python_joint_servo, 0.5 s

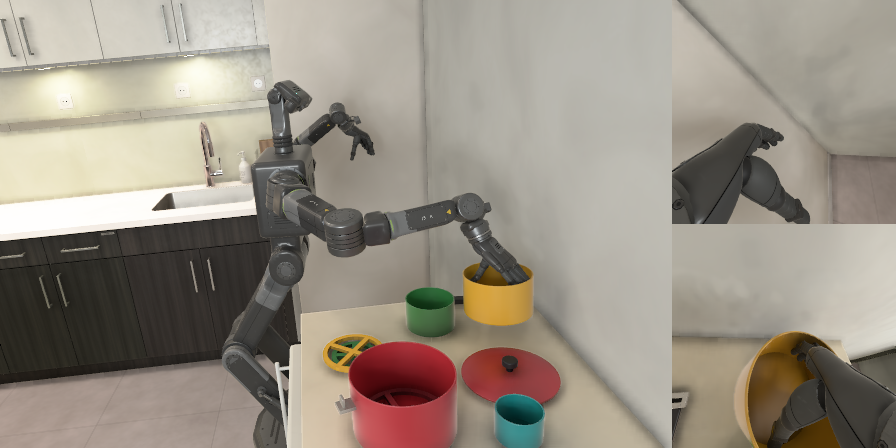R joints 79 59 -74 75 62 -76 50, 559 -467 117, -13 9 -99, 82 -55 -16, 96, tips 4 -11 120, 21 125 110, 3 124 113, -13 127 108, -29 120 89. L joints 117 113 -79 124 -107 100 -137, 246 549 271, 0 0 -100, -76 -65 0, 96, tips 15 12 123, 21 -106 124, 4 -106 125, -13 -107 122, -28 -104 102. Torso joints 367. Base. Camera 249 -1626 721, -6 94 -33, 100 4 -9
right.servo_j([1.377, 1.034, -1.285, 1.305, 1.073, -1.333, 0.872])
right.gripper.move(0.096)
right.move_thumb(0.004, -0.011, 0.120)
right.move_index(0.021, 0.125, 0.110)
right.move_middle(0.003, 0.124, 0.113)
right.move_ring(-0.013, 0.127, 0.108)
right.move_little(-0.029, 0.120, 0.089)
left.servo_j([2.044, 1.966, -1.384, 2.160, -1.874, 1.741, -2.395])
left.gripper.move(0.096)
left.move_thumb(0.015, 0.012, 0.123)
left.move_index(0.021, -0.106, 0.124)
left.move_middle(0.004, -0.106, 0.125)
left.move_ring(-0.013, -0.107, 0.122)
left.move_little(-0.028, -0.104, 0.102)
torso.move(0.367)
base.move(0.000, 0.000, 0.000)

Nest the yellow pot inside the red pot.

right.servo_j([1.480, 1.266, -1.268, 1.377, 1.189, -1.396, 0.686])
right.move_thumb(0.014, -0.028, 0.113)
right.move_index(0.021, 0.122, 0.113)
right.move_middle(0.004, 0.125, 0.113)
right.move_ring(-0.013, 0.126, 0.109)
right.move_little(-0.030, 0.123, 0.087)
left.servo_j([2.045, 1.966, -1.382, 2.158, -1.873, 1.743, -2.397])
torso.move(0.366)
